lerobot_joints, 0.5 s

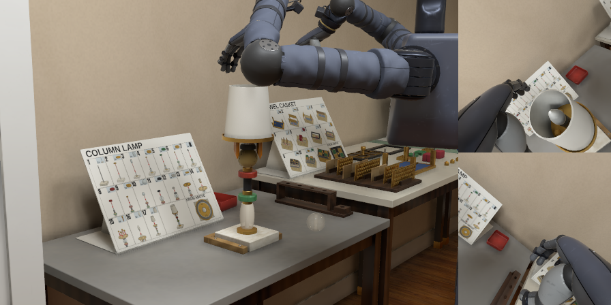R joints 122 58 -86 130 86 -99 82, 428 -216 473, 0 0 -100, 97 -23 0, 50, tips 15 14 124, 24 79 125, 6 79 125, -10 40 67, -21 39 60. L joints 94 42 -58 115 80 -94 46, 485 115 477, 0 0 -100, -91 42 0, 96, tips 14 27 114, 21 -121 114, 4 -122 116, -13 -122 111, -28 -117 92. Torso joints 729. Base. Camera -104 1572 560, 40 -90 -19, -91 -41 0
{"right_j1.pos": 122.4, "right_j2.pos": 58.0, "right_j3.pos": -86.4, "right_j4.pos": 129.6, "right_j5.pos": 85.9, "right_j6.pos": -99.0, "right_j7.pos": 82.1, "right_grip.pos": 52, "right_thumb_x.pos": 15.0, "right_thumb_y.pos": 14.1, "right_thumb_z.pos": 124.0, "right_index_x.pos": 23.6, "right_index_y.pos": 79.2, "right_index_z.pos": 125.1, "right_middle_x.pos": 6.0, "right_middle_y.pos": 79.1, "right_middle_z.pos": 124.9, "right_ring_x.pos": -9.9, "right_ring_y.pos": 40.0, "right_ring_z.pos": 66.5, "right_little_x.pos": -21.3, "right_little_y.pos": 39.1, "right_little_z.pos": 60.0, "left_j1.pos": 93.8, "left_j2.pos": 42.0, "left_j3.pos": -58.4, "left_j4.pos": 115.4, "left_j5.pos": 79.6, "left_j6.pos": -94.5, "left_j7.pos": 45.8, "left_grip.pos": 100, "left_thumb_x.pos": 13.5, "left_thumb_y.pos": 27.1, "left_thumb_z.pos": 113.9, "left_index_x.pos": 21.2, "left_index_y.pos": -120.9, "left_index_z.pos": 114.5, "left_middle_x.pos": 4.2, "left_middle_y.pos": -122.0, "left_middle_z.pos": 115.5, "left_ring_x.pos": -12.6, "left_ring_y.pos": -122.5, "left_ring_z.pos": 111.2, "left_little_x.pos": -28.2, "left_little_y.pos": -117.3, "left_little_z.pos": 92.1, "t1.pos": 728.7, "forward.pos": 0.0, "left.pos": 0.0, "turn_left.pos": 0.0}

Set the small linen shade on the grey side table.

{"right_j1.pos": 122.4, "right_j2.pos": 57.6, "right_j3.pos": -86.4, "right_j4.pos": 129.4, "right_j5.pos": 86.0, "right_j6.pos": -99.1, "right_j7.pos": 82.2, "right_grip.pos": 52, "right_thumb_x.pos": 15.1, "right_thumb_y.pos": 13.8, "right_thumb_z.pos": 124.0, "right_index_x.pos": 23.6, "right_index_y.pos": 78.9, "right_index_z.pos": 124.9, "right_middle_x.pos": 6.0, "right_middle_y.pos": 79.3, "right_middle_z.pos": 124.9, "right_ring_x.pos": -9.8, "right_ring_y.pos": 40.7, "right_ring_z.pos": 65.9, "right_little_x.pos": -21.5, "right_little_y.pos": 39.2, "right_little_z.pos": 59.5, "left_j1.pos": 93.8, "left_j2.pos": 42.4, "left_j3.pos": -58.3, "left_j4.pos": 115.6, "left_j5.pos": 79.7, "left_j6.pos": -94.5, "left_j7.pos": 45.7, "left_grip.pos": 100, "left_thumb_x.pos": 15.3, "left_thumb_y.pos": 28.6, "left_thumb_z.pos": 113.8, "left_index_x.pos": 21.2, "left_index_y.pos": -121.0, "left_index_z.pos": 114.8, "left_middle_x.pos": 4.2, "left_middle_y.pos": -121.9, "left_middle_z.pos": 115.3, "left_ring_x.pos": -12.6, "left_ring_y.pos": -122.9, "left_ring_z.pos": 111.1, "left_little_x.pos": -28.6, "left_little_y.pos": -118.8, "left_little_z.pos": 91.3, "t1.pos": 728.6, "forward.pos": 7.9, "left.pos": -0.3, "turn_left.pos": -3.7}
